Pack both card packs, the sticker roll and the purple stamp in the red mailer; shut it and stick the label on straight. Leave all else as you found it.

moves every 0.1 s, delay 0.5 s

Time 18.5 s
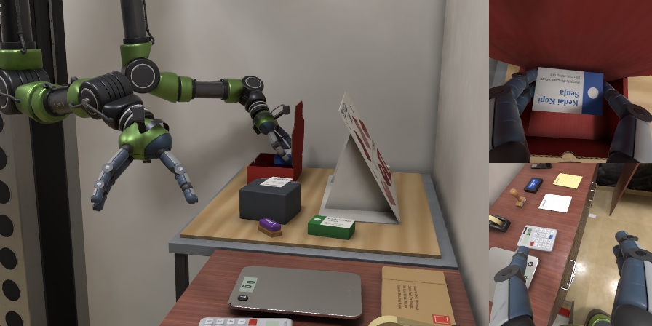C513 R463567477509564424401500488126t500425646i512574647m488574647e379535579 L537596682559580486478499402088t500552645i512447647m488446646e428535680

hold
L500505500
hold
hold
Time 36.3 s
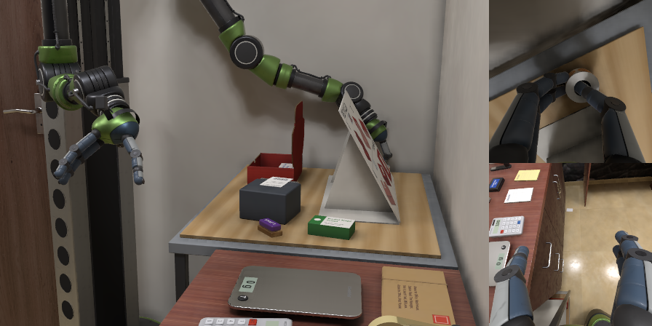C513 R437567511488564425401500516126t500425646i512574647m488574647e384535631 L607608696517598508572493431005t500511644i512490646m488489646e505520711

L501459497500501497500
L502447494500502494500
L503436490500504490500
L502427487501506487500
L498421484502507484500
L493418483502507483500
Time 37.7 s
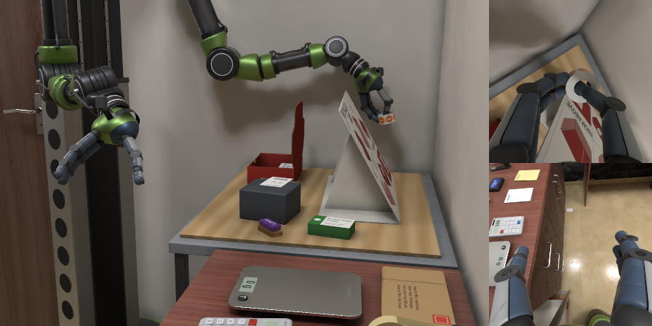C513 R437567511488564425401500516126t500425646i512574647m488574647e384535631 L606564689543590507560477423005t500511645i512490646m488489646e486529711

L419485488516506492500
L418500490517505495500t500487494m500513494
L422514493517505496500
L428523495517505497500
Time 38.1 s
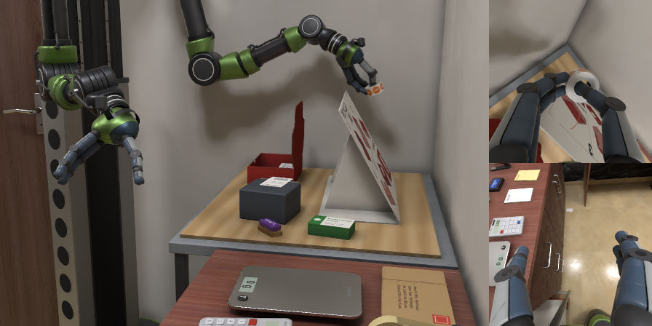C513 R437567511488564425401500516126t500425646i512574647m488574647e384535631 L593543684559580510549474417005t500511645i512490646m488489646e472533711

L441526497515505498500
L456522498512504499500
L473515499
L486508500
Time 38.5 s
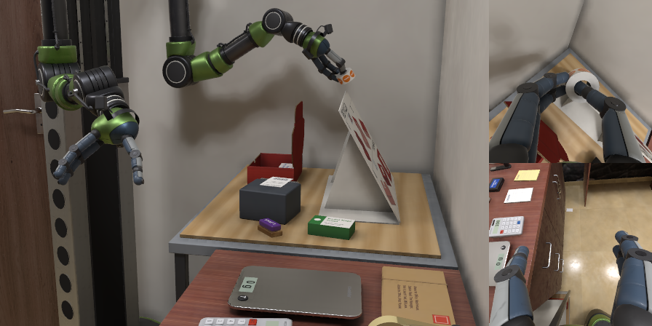C513 R437567511488564425401500516126t500425646i512574647m488574647e384535631 L570535680568571518541483411005t500511645i512490646m488489646e452535716

hold
hold
hold
hold
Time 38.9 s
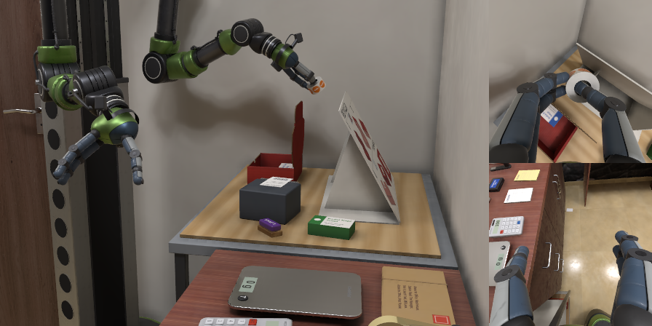C513 R437567511488564425401500516126t500425646i512574647m488574647e384535631 L550542678571565526537497407005t500511645i512490646m488489646e437533728

hold
L499500501
hold
hold
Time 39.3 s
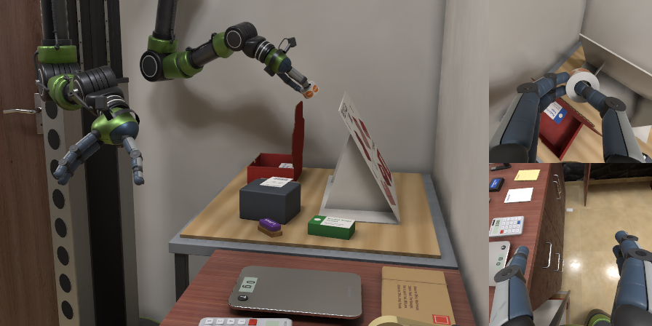C513 R437567511488565425401500516126t500425646i512574647m488574647e384535631 L547544678571564527536500407005t500511645i512490646m488489646e435532730

L499500501 B501498500
B505490501
B510479501
L498499498 B516468502
B521459502
B525450503
L499499496501500500500 B528444503
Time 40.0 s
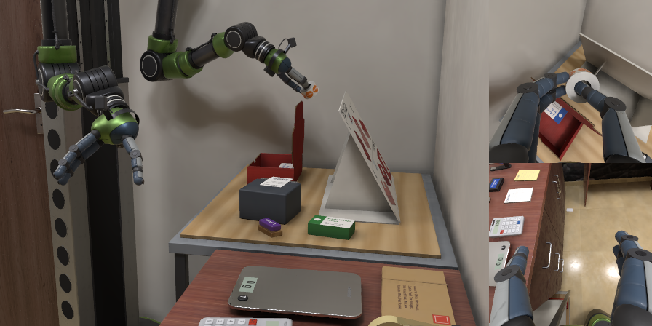C513 R437567511488564425401500516126t500425646i512574647m488574647e384535631 L547544678571565527536500407005t500511645i512490646m488489646e435532730

L500500499 B530440503
B531439503
B530440503
L499499502t500487495i500513494 B529443503
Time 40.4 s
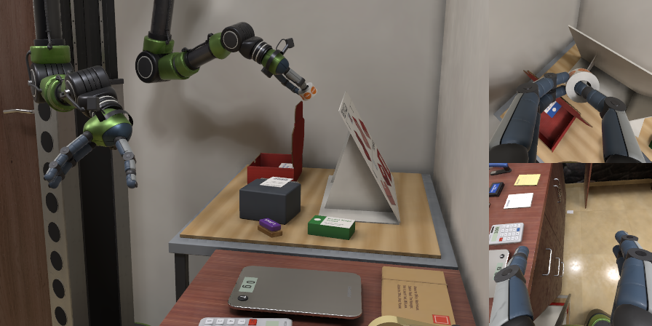C513 R435566499488564424401500515126t500425646i512574647m488574647e382535618 L544544667571565527536500407005t500511645i512490646m488489646e432532718

B527447503
B524453503
B519462502
B514472501
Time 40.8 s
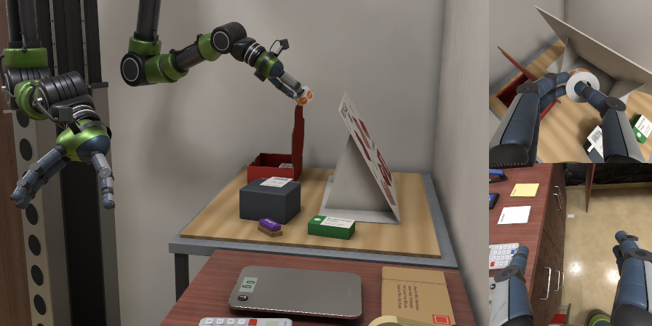C513 R431567472489565424401500514126t500425646i512574647m488574647e376535592 L539544641571564528537500407005t500511645i512490646m488489646e426532692

B508483501
hold
hold
hold
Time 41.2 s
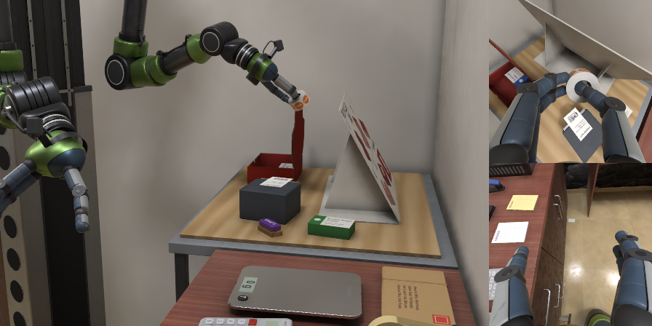C513 R427567448490565424401500514126t500425646i512574647m488574647e372535567 L533544617571564529538501407005t500512645i512490646m488489646e421532668

hold
hold
hold
hold
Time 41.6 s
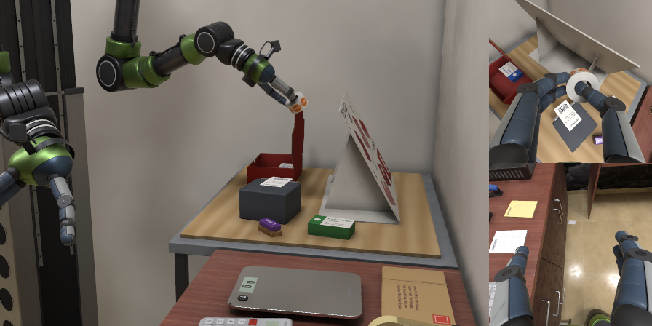C513 R426567439490565424401500513126t500425646i512574647m488574647e370535559 L532544609571564530538501408005t500512645i512490646m488489646e418532659

hold
hold
hold
hold
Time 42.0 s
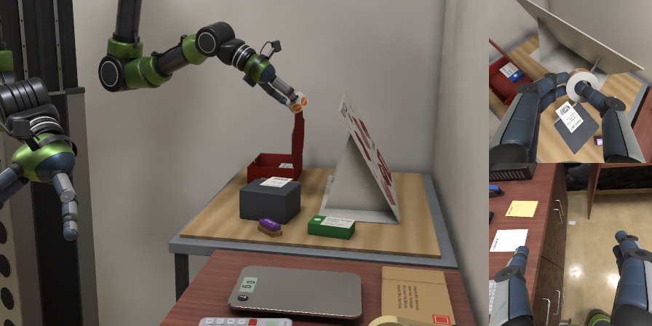C513 R426566441490564424401500513126t500425646i512574647m488574647e370535559 L532544610571564529538500408005t500512645i512490646m488489646e419532659

hold
hold
hold
L497505511503497504500
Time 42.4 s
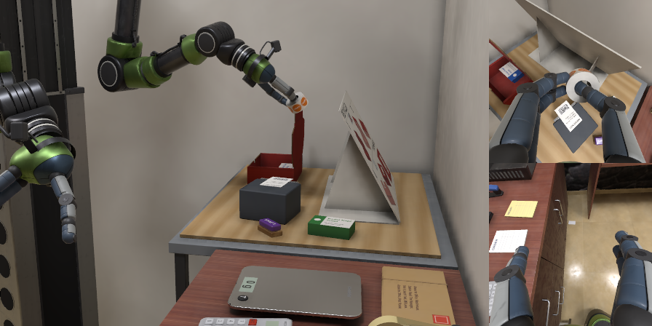C513 R426567440490565424401500513126t500425646i512574647m488574647e370535559 L532544609571564529538501407005t500512645i512490646m488489646e419532659

L495511523506493509500
L491520539510488516500
L488526551511484522500
L483530560509480528500
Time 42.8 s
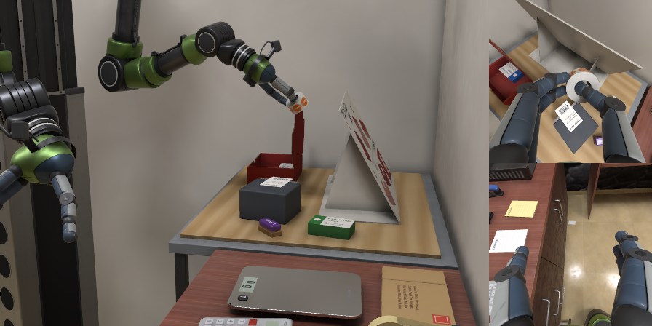C513 R426567440490564424401500513126t500425646i512574647m488574647e370535559 L532544610571564529538500407005t500512645i512490646m488489646e419532659

L480532565505477531500
L479533568496475531500
L480534570486474528500
L483536572477474521500
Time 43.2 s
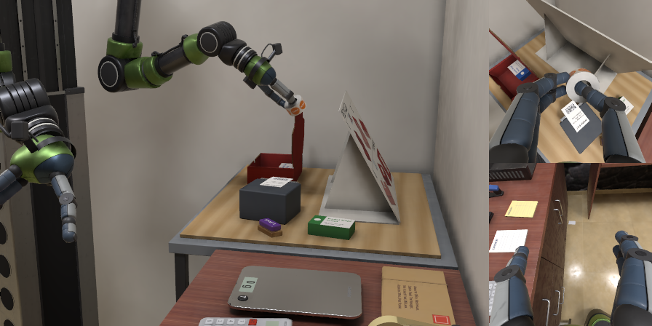C513 R426567440490564424401500513126t500425646i512574647m488574647e370535559 L531547615564568536542508410005t500512645i512490646m488489646e419532658

L486537574471475513500
L486538573470477502500
L486539569472478494500
L488539558477479488500
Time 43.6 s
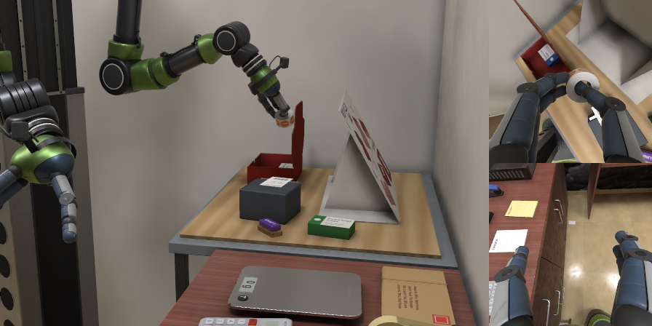C513 R426567440490565424401500513126t500425646i512574647m488574647e370535559 L525557634533579552555528422005t500512645i512490646m488489646e422533652

L493538545482482486500
L506537527489486488500
L519535512494491492500
L526531502
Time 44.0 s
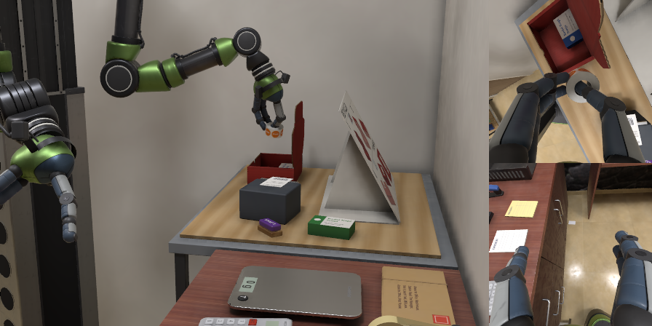C513 R426567440490564424401500513126t500425646i512574647m488574647e370535559 L520569655505594533570520431005t500512645i512490646m488489646e422533643

L527525497
L519517497
hold
hold
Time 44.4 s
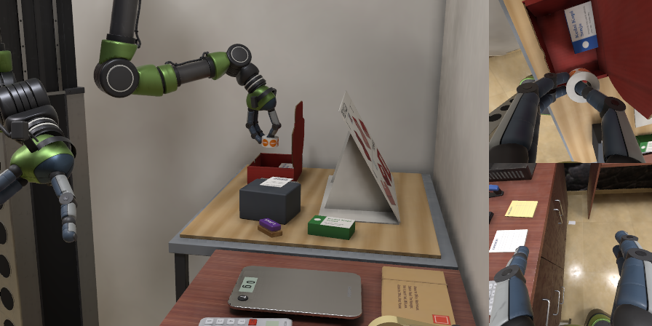C513 R426567440490564424401500513126t500425646i512574647m488574647e370535559 L518581670512598513583497444005t500512645i512490646m488489646e420533635

hold
hold
hold
L499508501
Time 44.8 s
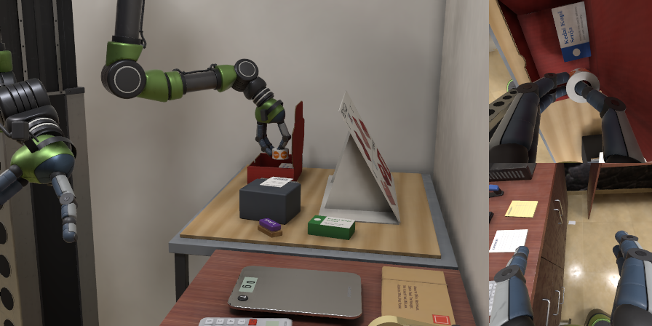C513 R426567440490564424401500513126t500425646i512574647m488574647e370535559 L526590670514598511585493448005t500512645i512490646m488489646e424534638

L498516501
L498523502
L498525501
L499525501
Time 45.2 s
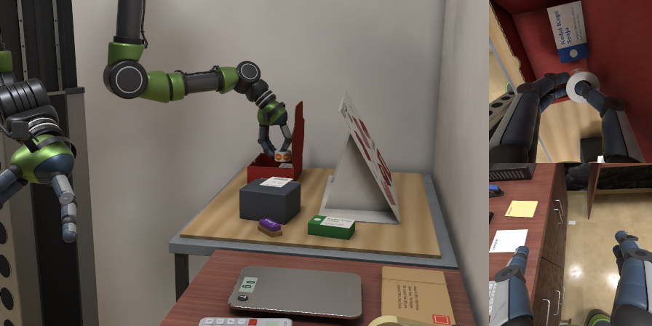C513 R426567440490564424401500513126t500425646i512574647m488574647e370535559 L527590670515598511585493448005t500512645i512490646m488489646e425534639

L499524500
L499522501
L498519501
L498517501
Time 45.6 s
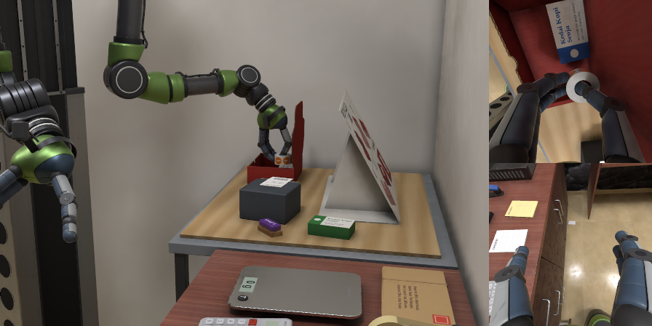C513 R426567440490564424401500513126t500425646i512574647m488574647e370535559 L527594670515598511585493448005t500512645i512490646m488489646e425534639

L498514500
L499510500
hold
hold
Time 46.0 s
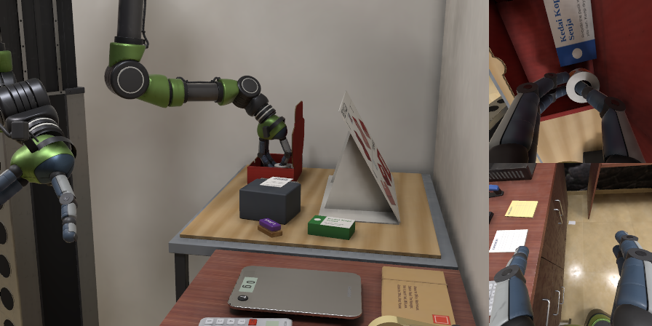C513 R426567440490564424401500513126t500425646i512574647m488574647e370535559 L527602670515598511585493448005t500512645i512490646m488489646e426534639

hold
hold
Lt500490496i500509496m500510496
Lt500497499i500503499m500503499
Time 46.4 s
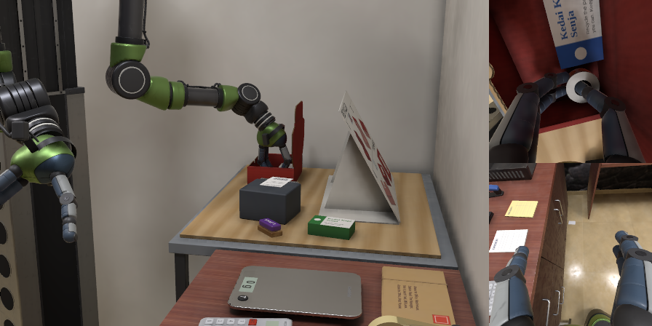C513 R426567440490564424401500513126t500425646i512574647m488574647e370535559 L527607670515598511585493448005t500512645i512490646m488489646e426534639

Lt500501500i500499500m500499500
Lt500502500i500498500m500498500
Lt500502500i500497500m500497500
hold
Lm500499500
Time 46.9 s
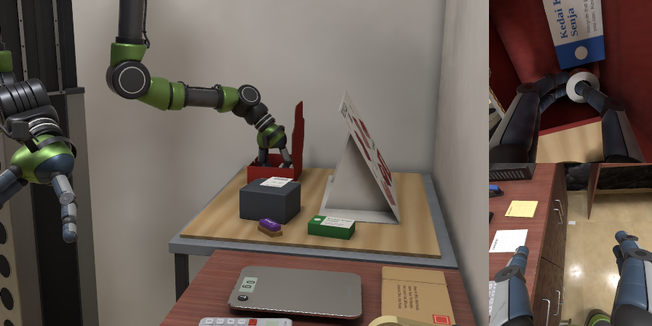C513 R426567440490564424401500513126t500425646i512574647m488574647e370535559 L527607670515598511585493448005t500512645i512490646m488489646e426534639

Lt500501500
L499498501
L499491501
L499482501
L499473501
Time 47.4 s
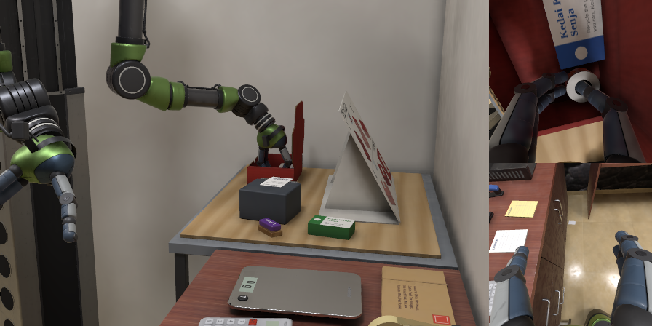C513 R426567440490564424401500513126t500425646i512574647m488574647e370535559 L527607670515598511585493448011t500515645i512487646m488486646e426534639

L499467500i500499500
L499465500m500499500
L499467500
L499476501t500501500i500499500
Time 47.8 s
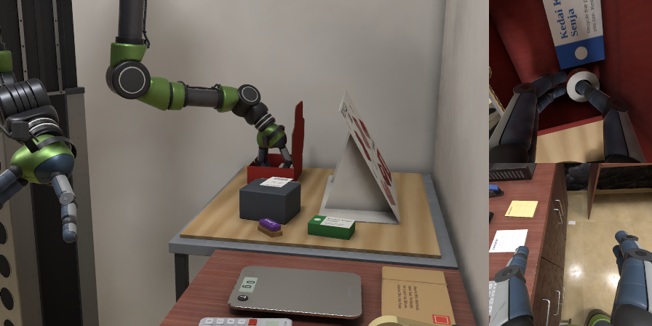C513 R426567440490564424401500513126t500425646i512574647m488574647e370535559 L527607670515598511585493448012t500515645i512487646m488486646e426534639

hold
hold
hold
hold
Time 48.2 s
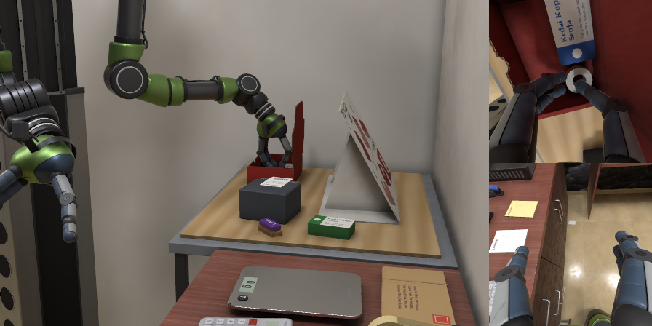C513 R426567440490564424401500513126t500425646i512574647m488574647e370535559 L527598670515598511585493448012t500516645i512486646m488486646e425534639

hold
L493493491498507501500t500509500i500491500m500491500
L486486479496515502500t500517500i500483500m500483500
L478477462495525503500t500523500i500476500m500476500
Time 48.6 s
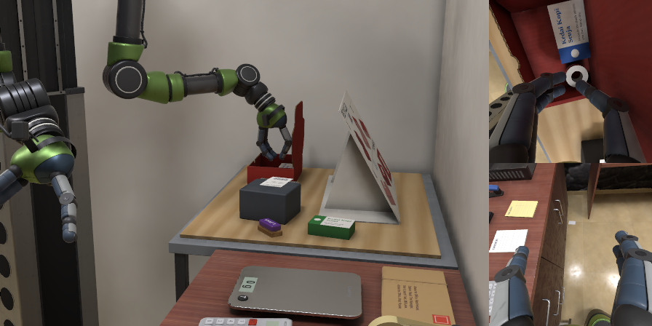C513 R426567440490564424401500513126t500425646i512574647m488574647e370535559 L527592670515598511585493448014t500516645i512485646m488485646e425534638

L473472448495534504500i500482500
L472470436497541505500m500489500
L473471428500545506500
L477476423504547507500
L482482419508547508500
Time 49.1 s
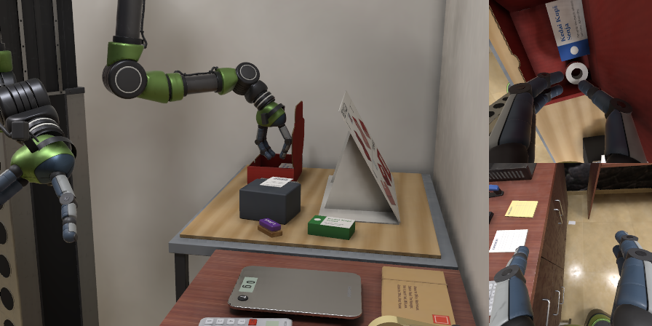C513 R426567440490564424401500513126t500425646i512574647m488574647e370535559 L526591668515599509582493444028t500524646i512478647m488478646e424534638

L487489417511546508500
L491494414513546508500
L494498412513545507500
L496501411513544506500
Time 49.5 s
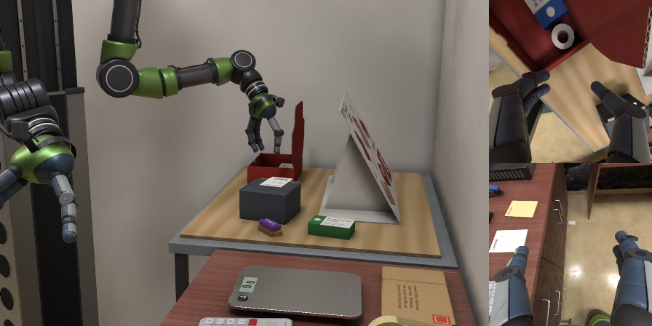C513 R426567440490564424401500513126t500425646i512574647m488574647e370535559 L518582650512599501556494418062t500540645i512461647m488461647e419533639

L497504410512543505500
L498507410511542504500
L498511411508543503500
L500516413505544503500
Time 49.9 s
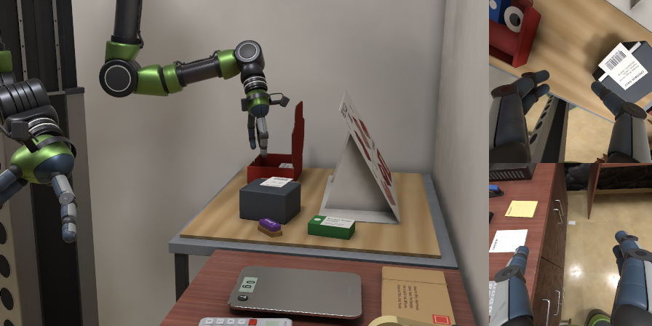C513 R426567440490564424401500513126t500425646i512574647m488574647e370535559 L513578626506599508511507401063t500541645i512461647m488460647e423534646

L503524419500544502500
L506530427495542502500
L507530441493536502500
L506526456493528502500
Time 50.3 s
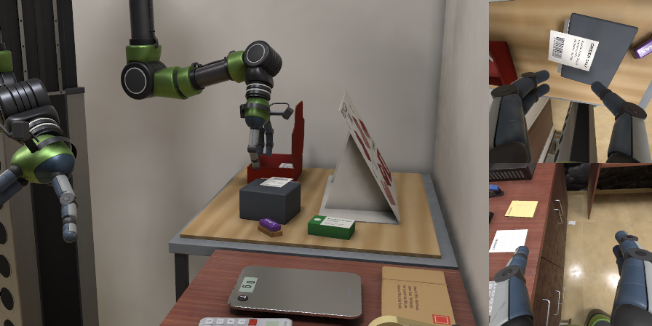C513 R426567440490564424401500513126t500425646i512574647m488574647e370535559 L513579599507598519466521408063t500541645i512461647m488460647e439535644

L504517473494518501500
hold
hold
L500500499499501500500
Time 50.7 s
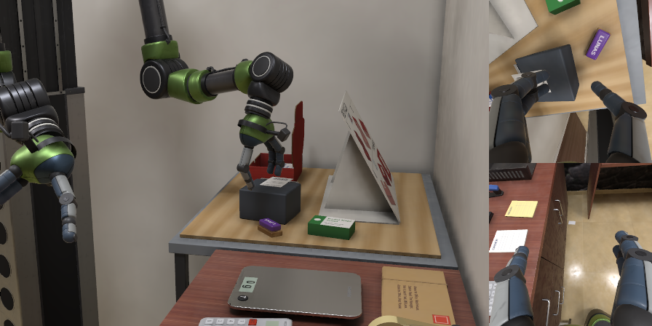C513 R426567440490565424401500513126t500425646i512574647m488574647e370535559 L514585574513597519429523433063t500541645i512461647m488460647e453533632

hold
hold
L500508501t500496500i500504500m500504500
L501517502t500495500i500505500m500505500
